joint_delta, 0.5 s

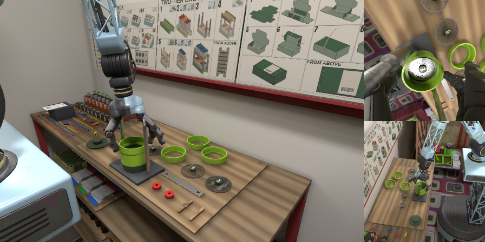R joints -27 32 1 130 -17 16 75, 512 213 900, 7 -5 -100, 85 -52 9, 98, tips 0 -65 176, 30 104 173, 0 56 178, -30 95 176. Torso joints 557. Base. Camera 81 -400 1275, 69 62 -38, 66 -75 -2

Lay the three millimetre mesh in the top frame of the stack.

R512466513500511534487515t500497500i500514490m500510500r500525485 B500500500
